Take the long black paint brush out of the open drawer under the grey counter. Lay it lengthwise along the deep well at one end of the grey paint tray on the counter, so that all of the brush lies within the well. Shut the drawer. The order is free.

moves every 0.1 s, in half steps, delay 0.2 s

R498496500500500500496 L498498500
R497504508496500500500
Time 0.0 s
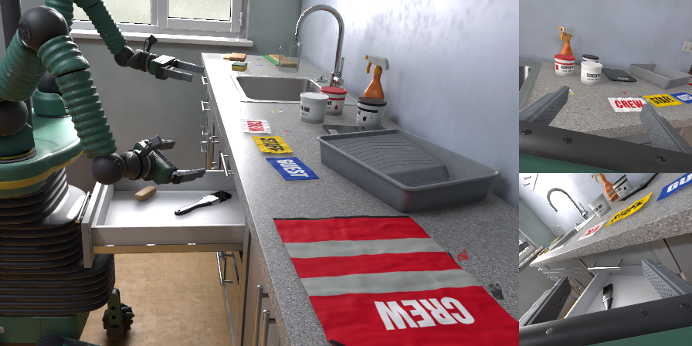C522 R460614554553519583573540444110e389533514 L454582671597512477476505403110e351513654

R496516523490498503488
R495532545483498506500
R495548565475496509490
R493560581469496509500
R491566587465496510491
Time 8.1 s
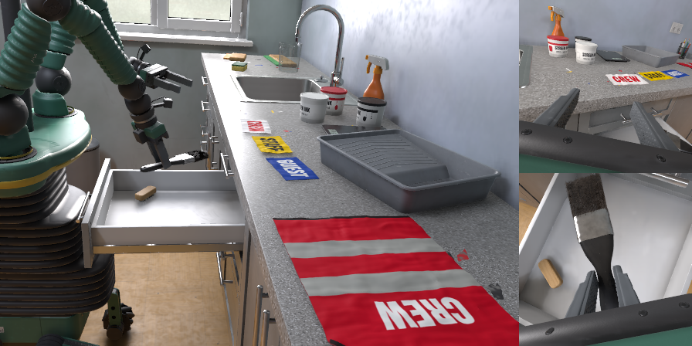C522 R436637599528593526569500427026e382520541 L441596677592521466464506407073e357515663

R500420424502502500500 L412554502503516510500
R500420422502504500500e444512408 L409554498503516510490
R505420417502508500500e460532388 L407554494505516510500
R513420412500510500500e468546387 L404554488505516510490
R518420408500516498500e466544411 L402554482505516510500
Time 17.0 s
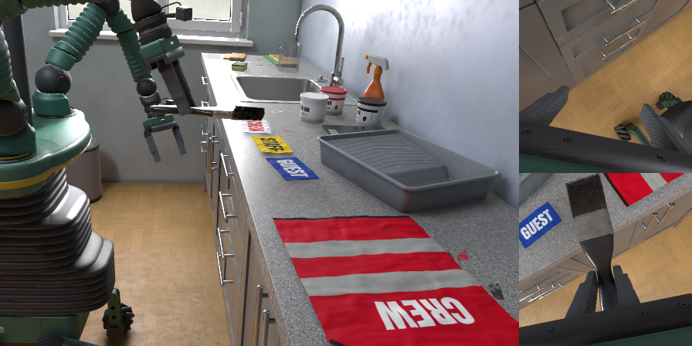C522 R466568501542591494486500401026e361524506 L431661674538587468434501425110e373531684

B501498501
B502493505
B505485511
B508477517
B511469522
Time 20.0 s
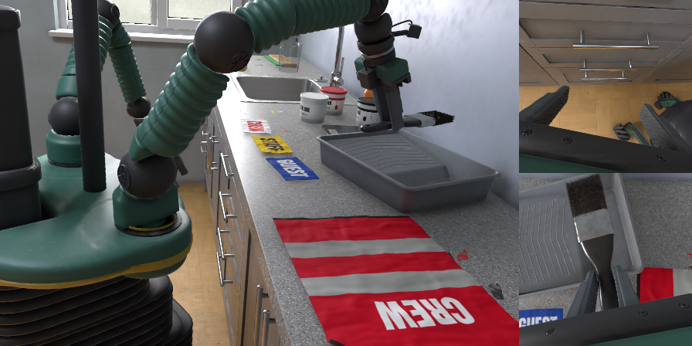C522 R574568501538591519544500410026e484524446 L446661622550587495489500401110e393531598

hold
hold
hold
hold
R508502503
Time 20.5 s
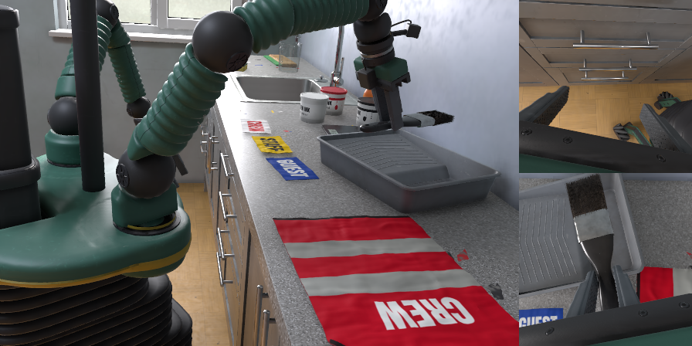C522 R574568500538591519544500410026e484524445 L446661622550587495489500401110e393531598

R523510508500500500500
R544520515500502502500
R560530520498502502500
R573536526498502502500
R577540528500502502500
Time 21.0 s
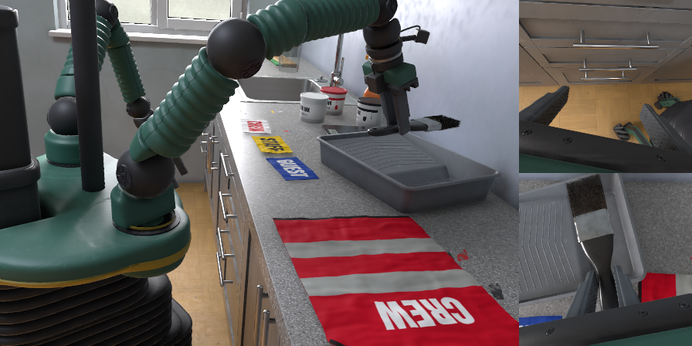C522 R580572503537591518544500410026e490527447 L446661622550587495489500401110e393531598

R573544524500502502500
R563550521
R542552514498502498500
R521548506
R506536501
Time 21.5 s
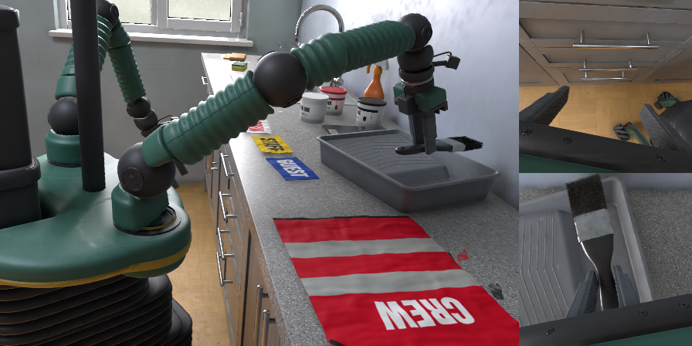C522 R597583509534593517543501410026e508539459 L446661622550587495489500401110e393531598

R498524498502500500500
R496510498
hold
R498496500
hold
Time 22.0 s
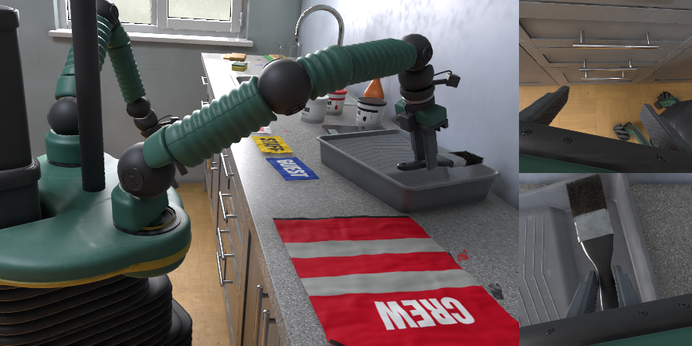C522 R600593510534593516542501409026e511542458 L446661622550587495489500401110e393531598

hold
R498510498
R498528498
R496546496
R498552496
R498546498
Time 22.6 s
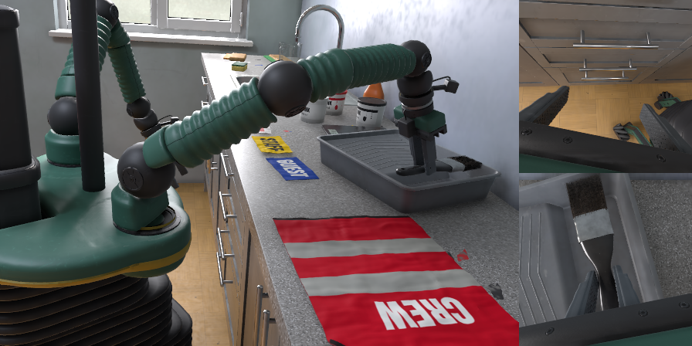C522 R600597510534593516542501409026e511543457 L446661622550587495489500401110e393531598

R496536498
R496526498
R496520498
R498516500
R498514500
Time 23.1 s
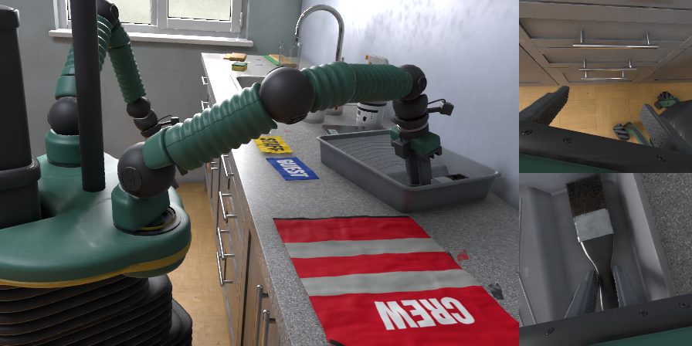C522 R600608509534593517542501409026e512545454 L446661622550587495489500401110e393531598

R498508500
hold
hold
R498496498498500500514
hold
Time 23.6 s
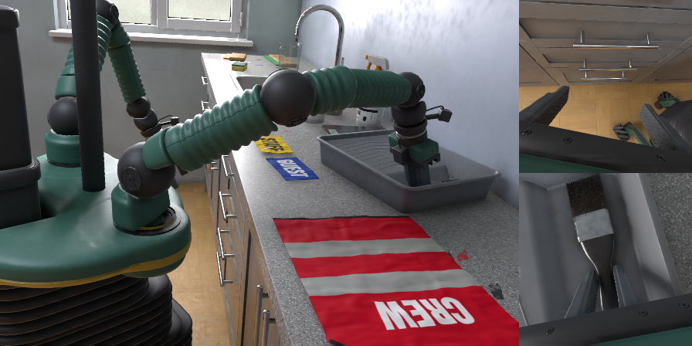C522 R600611509534592517542501409026e512546453 L446661622550587495489500401110e393531598

hold
R498496500
R498494500
R496482500
R494466499
R492444497
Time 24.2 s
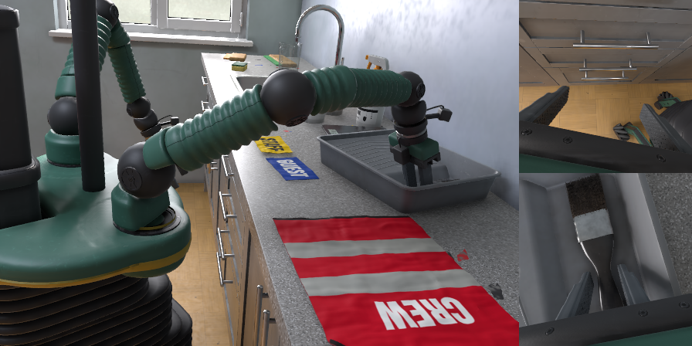C522 R600611509534593516542500409040e512546454 L446661622550587495489500401110e393531598

R491428495
R489418495
R487416495
R483412496
R479408496
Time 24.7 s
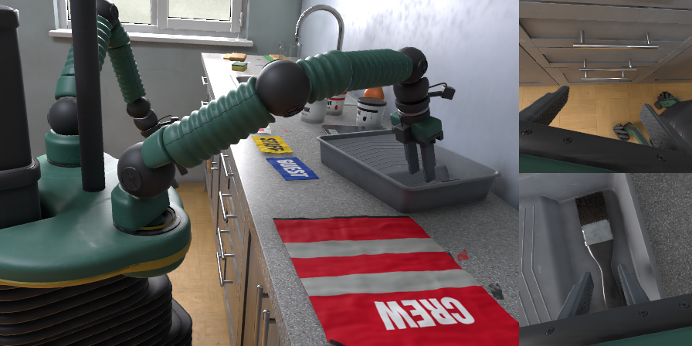C522 R599597509534593516542500409040e510542455 L446661622550587495489500401110e393531598

R475406495
R473410495500500500540
R475422497500500500540
R479438496500500500540
R486456498500502500540
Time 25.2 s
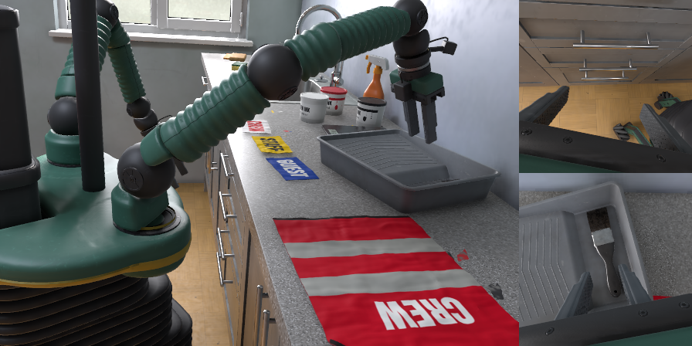C522 R594574508534593516542500409049e506536460 L446661622550587495489500401110e393531598

R490470497500502500532
R494484497
hold
hold
hold
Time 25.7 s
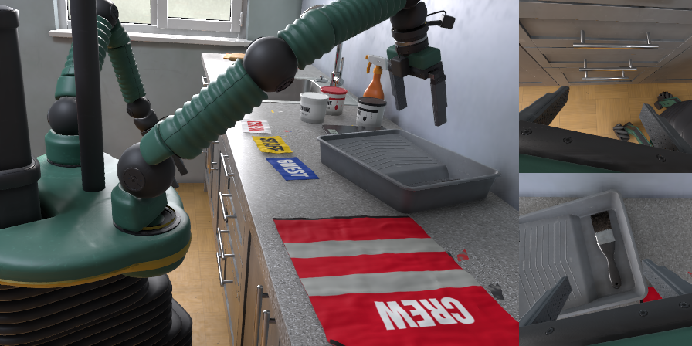C522 R590564507535592516541500409110e504534463 L446661622550587495489500401110e393531598

hold
hold
hold
hold
hold
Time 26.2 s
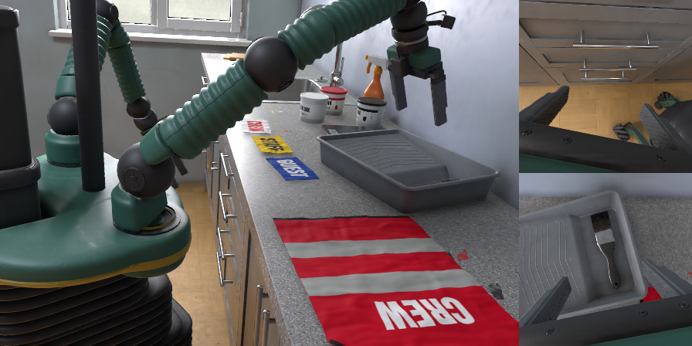C522 R590564507534593516541500409110e504534463 L446661622550587495489500401110e393531598

hold
hold
hold
hold
hold
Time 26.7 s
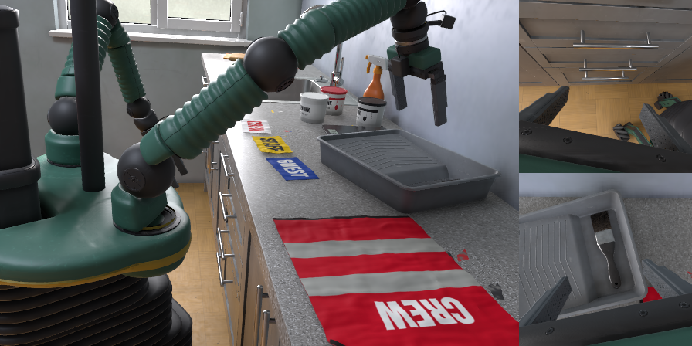C522 R590564507534593516541500409110e504534463 L446661622550587495489500401110e393531598

done
